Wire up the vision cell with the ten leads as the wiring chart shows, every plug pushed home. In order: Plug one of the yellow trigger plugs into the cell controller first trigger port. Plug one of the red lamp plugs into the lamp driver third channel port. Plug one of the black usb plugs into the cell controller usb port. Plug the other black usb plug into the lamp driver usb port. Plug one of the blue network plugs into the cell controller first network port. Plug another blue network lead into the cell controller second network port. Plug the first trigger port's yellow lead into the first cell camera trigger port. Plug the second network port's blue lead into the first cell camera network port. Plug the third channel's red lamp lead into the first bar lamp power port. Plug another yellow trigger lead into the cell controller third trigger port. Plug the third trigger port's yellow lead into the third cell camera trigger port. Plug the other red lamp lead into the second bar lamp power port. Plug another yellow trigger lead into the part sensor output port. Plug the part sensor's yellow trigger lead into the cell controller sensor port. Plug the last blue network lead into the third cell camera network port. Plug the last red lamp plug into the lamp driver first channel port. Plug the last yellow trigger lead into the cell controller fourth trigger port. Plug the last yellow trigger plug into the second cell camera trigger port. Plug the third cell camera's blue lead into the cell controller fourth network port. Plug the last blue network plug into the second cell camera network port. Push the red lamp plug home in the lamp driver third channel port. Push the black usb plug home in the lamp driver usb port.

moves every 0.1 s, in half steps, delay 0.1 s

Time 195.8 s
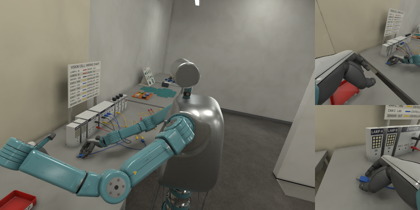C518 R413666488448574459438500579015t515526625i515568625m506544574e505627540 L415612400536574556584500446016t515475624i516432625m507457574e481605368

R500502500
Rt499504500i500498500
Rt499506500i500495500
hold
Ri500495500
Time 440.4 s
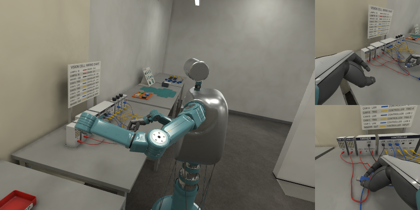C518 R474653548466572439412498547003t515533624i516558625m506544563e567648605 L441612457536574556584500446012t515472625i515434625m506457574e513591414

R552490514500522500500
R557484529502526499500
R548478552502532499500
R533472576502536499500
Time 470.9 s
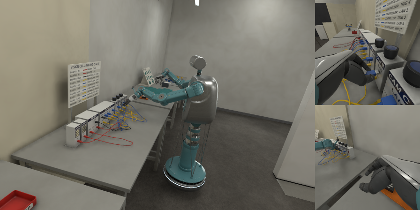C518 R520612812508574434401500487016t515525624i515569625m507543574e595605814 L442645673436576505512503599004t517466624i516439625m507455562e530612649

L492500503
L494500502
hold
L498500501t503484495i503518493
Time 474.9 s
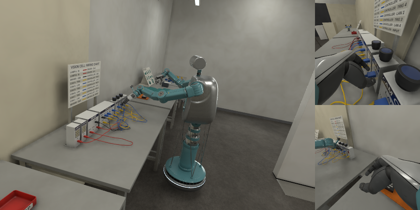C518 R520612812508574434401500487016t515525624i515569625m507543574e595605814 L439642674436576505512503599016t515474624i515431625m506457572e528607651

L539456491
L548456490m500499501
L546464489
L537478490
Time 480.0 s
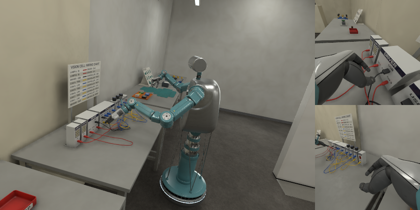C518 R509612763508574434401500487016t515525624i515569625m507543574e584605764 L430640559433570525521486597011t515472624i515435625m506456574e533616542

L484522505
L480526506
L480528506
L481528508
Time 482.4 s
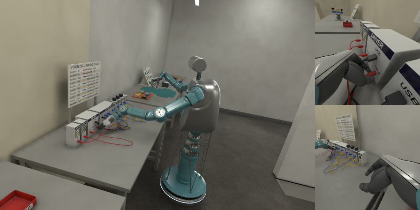C518 R509612763508574434401500487016t515525624i515569625m507543574e584605764 L415659566433570525521486597003t515466624i516441624m507456573e523616563

Lt502479492m500500497
Lt503476490i504522490m500500497
Lt504470486i506528486m500500497
Lt504469485i506529485m500500497
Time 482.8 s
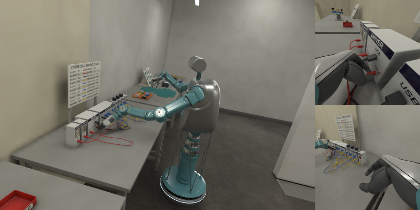C518 R509612763508574434401500487016t515525624i515569625m507543574e584605764 L415659566433570525521486597000t515464623i516443624m507456569e523616563

Lt504468484i506529484m500500497
Li506530484m500500497
hold
Lt504468484m500500497
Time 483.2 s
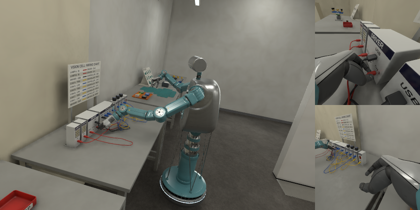C518 R509612763508574434401500487016t515525624i515569625m507543574e584605764 L415659566433570525521486597000t515464623i516443624m507456565e523616563

hold
hold
hold
hold
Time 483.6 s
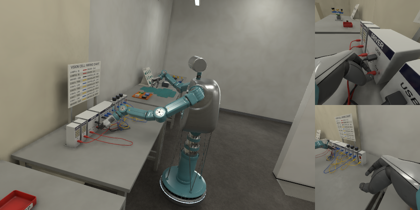C518 R509612763508574434401500487016t515525624i515569625m507543574e584605764 L415659566433570525521486597000t515463623i516443624m507455563e523616563

L499500503
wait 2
L496500505
L494498506
L491498508
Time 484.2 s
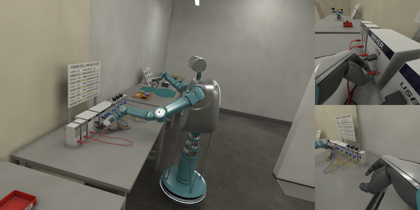C518 R509612763508574434401500487016t515525624i515569625m507543574e584605764 L415659567433570525521486597000t515463623i516443625m507455563e523616563

L489498509
hold
L491500508
hold
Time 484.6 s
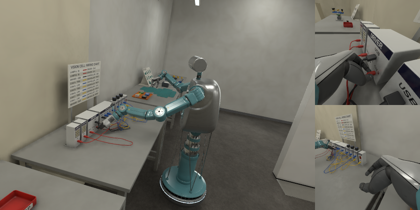C518 R510611763508574434401500487016t515525624i515569625m507543574e584605764 L414659567434571524520486597000t514463623i516443625m507455563e522616564

hold
L491498508501502502500
L488498508
hold
L487496509
hold
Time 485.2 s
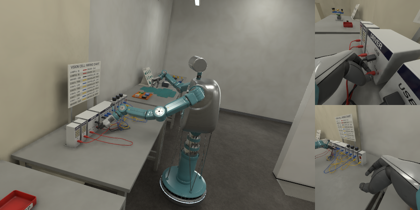C518 R510611763508574434401500487016t515525624i515569625m507543574e584605764 L414658567433571524521486597000t513463623i516443625m507455563e522616564

hold
hold
L496500505
L503500501t506469486
L503500501t505478491i505523489m500500502
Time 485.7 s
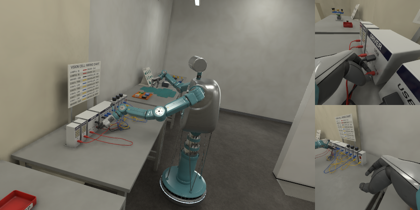C518 R510611763508574434401500487016t515525624i515569625m507543574e584605764 L414658567433570524521486597000t513463623i516442625m507455563e522616564

Lt502494498i501507497m500501504
Lt501507501i499494500m499501509
Lt501509501i499493500m499501506
Lt501509501i499493501m500500505
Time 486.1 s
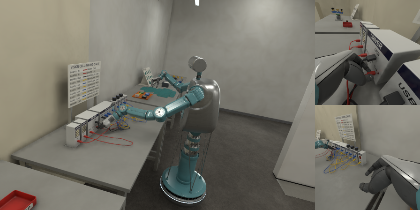C518 R509612763508574434401500488016t515525624i515569625m507543574e584605764 L414658567433570525521486597000t514464623i516441625m507456567e523616563

Lm500500505
Lt500501500i500499500m500499505
Li500501500m500499506
L505498497m500499505
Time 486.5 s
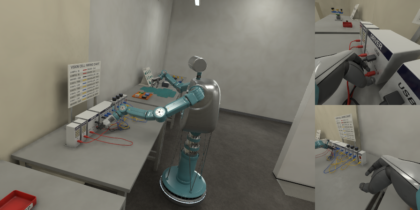C518 R509612763508574434401500487016t515525624i515569625m507543574e584605764 L414658567433570525521486597012t515472624i515434626m506457573e523616563

L511496495
L518492491e514504470
L521486488
L526480485m499500501
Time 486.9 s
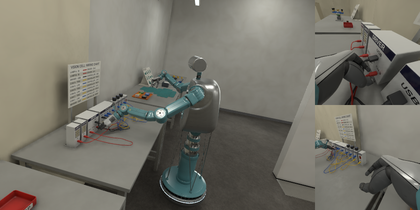C518 R509612763508574434401500487016t515525624i515569625m507543574e584605764 L417657566433570525522486597011t515471624i515435625m506456578e525617560

L528474484m500500499
L527470482m500501498
L524468482
L523468485m500500498
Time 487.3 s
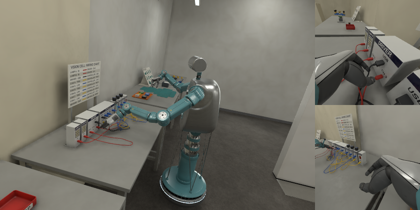C518 R509612763508574434401500487016t515525624i515569625m507543574e584605765 L422652562433570525521486597011t515471624i515435625m506456577e529618552

L523464487m500500498
L525466491m500500498
L525464491
L524464494
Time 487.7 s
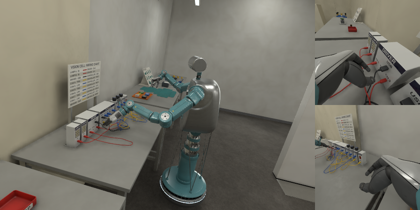C518 R509612763508574434401500487016t515525624i515569625m507543574e584605765 L427644560433570525521486597011t515471624i515436625m506456575e532617545

L527464494t500503500i500497500e512486471
L538466492t500508500i500491500
L551466490t500512500i500488500
L566464490
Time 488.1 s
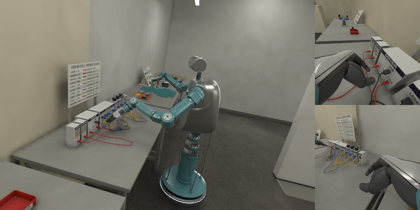C518 R509612763508574434401500487016t515525624i515569625m507543574e584605765 L434637558433570525521486597015t515474624i515433625m506456575e536615539

L570462490
L566466490
L558470490e532474457
L546476494e526474466
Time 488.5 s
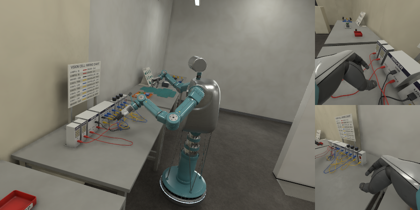C518 R509612763508574434401500487016t515525624i515569625m507543574e584605765 L448629556433570525521486597029t515483624i515423625m506456574e544612529

L533482495
L517490496
hold
hold
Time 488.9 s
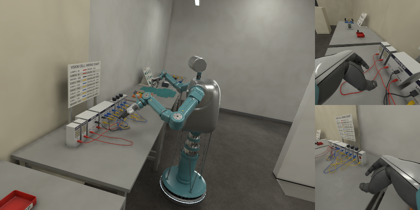C518 R509612763508574434401500487016t515525624i515569625m507543574e584605764 L456625555433570525521486597029t515484624i515423625m506456574e548608524

hold
hold
L488504503497500499500t500495500i500505500
L472510504496500501500
L457514507493500500500t500495500i500505500
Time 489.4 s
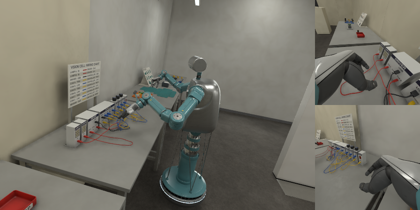C518 R509612763508574434401500487016t515525624i515569625m507543574e584605764 L455625555433570525521486597029t515484624i515423625m506456574e547608525

L448516508492500498500t500496500i500505500
L437518510490500499500t500496500
L431522512490500499500
L428522511490502499500t500501500
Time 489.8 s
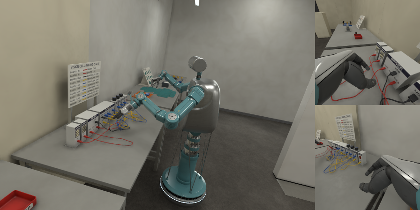C518 R509612763508574434401500487016t515525624i515569625m507543574e584605764 L446628556434572521521491597020t515478624i515430626m506457574e539612533

L430522510490500499500t501495499i501507498m500500499
L430524510491500501500t500499500i500501500m499500500e456496550
L433528511493500500500t500497500i500503500m500500499
L439534509t500493499i500507499m500500498
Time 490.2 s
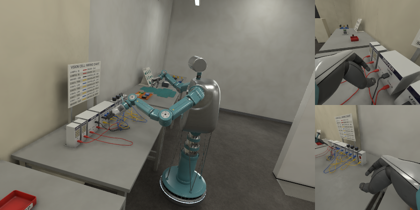C518 R509612763508574434401500487016t515525624i515569625m507543574e584605765 L430633558435574516522498598015t515475624i516434625m506457574e530613544

L446540509t500500501i500499500m500500501
L457540507m500500501
L467536508t500504501i499494501
L477526505
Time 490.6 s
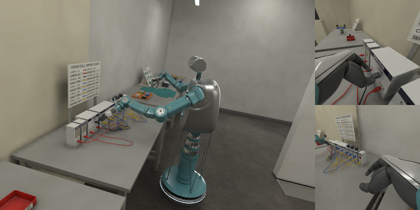C518 R509612763508574434401500487016t515525624i515569625m507543574e584605765 L417642561435575515522500598012t515473624i516435625m506457574e523612555

L488518503
L494510502
hold
hold
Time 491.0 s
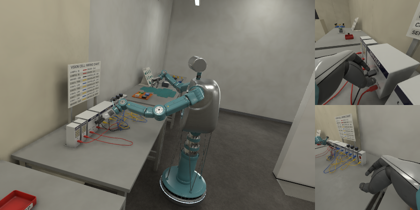C518 R509612763508574434401500487016t515525624i515569625m507543574e584605765 L413646561435575515522500598015t515474625i515432625m506457574e521612560

Lt500496500i500503500
L501500497t500495499i500504499
Lt501484496i502514496m500500498
Lt500497500i500503500m500500501
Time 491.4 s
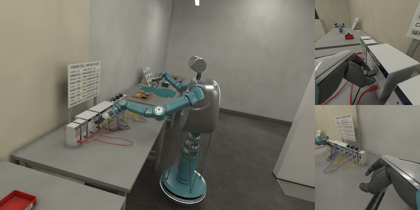C518 R509612763508574434401500487016t515525624i515569625m507543574e584605765 L413646561435574514522500598010t515471624i515435625m506457574e521612560

Lt501491498i501508498m500500499
Lt502483494i503517494m500500497
Lt502479491i504521491
Lt503473488i505527487m500500497
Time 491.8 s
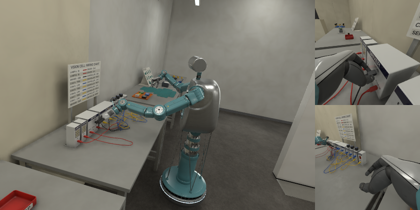C518 R509612763508574434401500487016t515525624i515569625m507543574e584605765 L413646561435574514522500598003t516466623i516439624m506457572e521612560

Lt503472487i504529486m500500497
Lt503471487i504530485m500500497
Li505531485m500500497
Lm500500497
hold
Lt504470486m500500497
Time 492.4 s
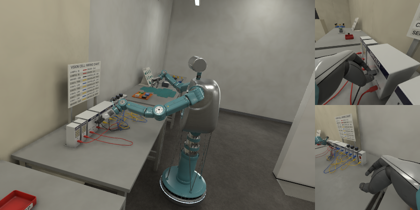C518 R509612763508574434401500487016t515525624i515569625m507543574e584605765 L413646561435574514522500598002t516465623i516440624m506456567e521612560

hold
hold
L496500505m500499498
L493498507
L489498509
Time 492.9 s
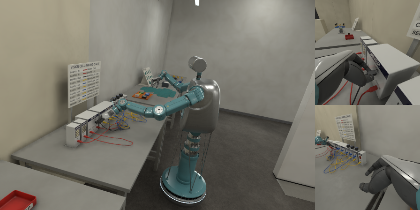C518 R509612763508574434401500487016t515525624i515569625m507543574e584605765 L413646561435575514521500598002t515465623i516440625m506456563e521612560

L487500509
hold
L489500509
hold
hold
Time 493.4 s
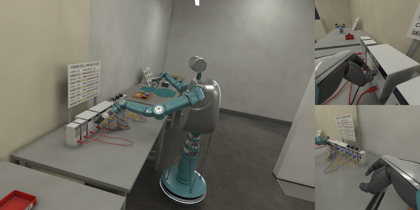C518 R510611763508574434401500487016t515525624i515569625m507543574e584605765 L413645561435575514521500598003t513465623i516440625m506455563e520611562

L489500509
L487500509
Lt508471486
hold
hold
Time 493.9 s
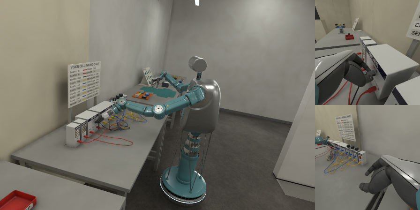C518 R510611763508574434401500487016t515525624i515569625m507543574e584605765 L412645561435575514521500598002t513464623i516440625m506455563e519610562

L496500505
L503500501t506478491i504524489
L503500501t501492497i501509497
Lt498500500i499500500
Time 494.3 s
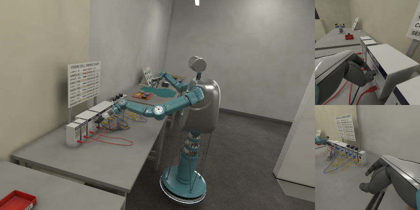C518 R509612763508574434401500488016t515525624i515569625m507543574e584605765 L413646561435575514521500598003t515465623i518439625m506455563e520611561

Lt497501500i497499500
Lt499502500i499499500
Lt500502500i500499500
L500502500t500506500i500496500m500500502
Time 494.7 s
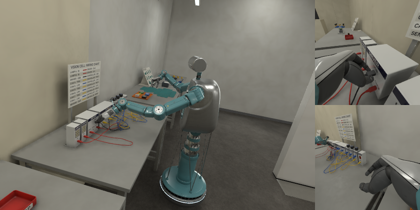C518 R509612763508574434401500488016t515525624i515569625m507543574e584605765 L413645562435574514522500598006t513467623i516436625m506455563e520611560

Lt501507501i500494500
Lm500501507
Lt502503501i500498500m500500506
L502498499m500500506
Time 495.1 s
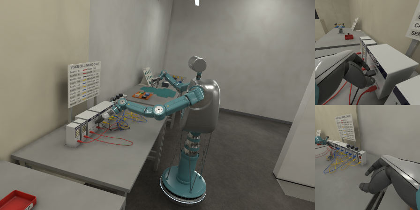C518 R509612763508574434401500487016t515525624i515569625m507543574e584605765 L413645562435574515522500598015t514473624i516431625m506456567e520611560

L506492498t501501500m500500506
L512482497m500501504
L524468494m500500503
L537458490e521500452
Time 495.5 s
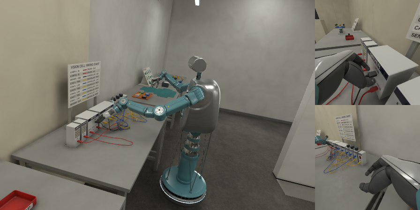C518 R509612763508574434401500487016t515525624i515569625m507543574e584605765 L415643561435574514522500598016t515475624i516431625m507457573e521612559

L555450485e530498437
L570446483t500504500i499497500
L583446481t500509500i499492500
L586452482t500508500
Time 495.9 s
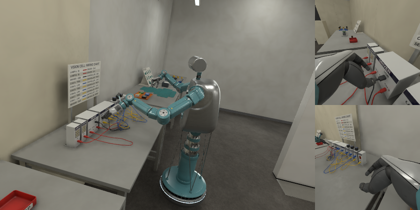C518 R509612763508574434401500487016t515525624i515569625m507543574e584605765 L428632558434574514522500598019t515476624i515430625m507456574e528612546

L577460483i500495500
L564468484e535484451
L546478489e525484465
L531486492e518488476
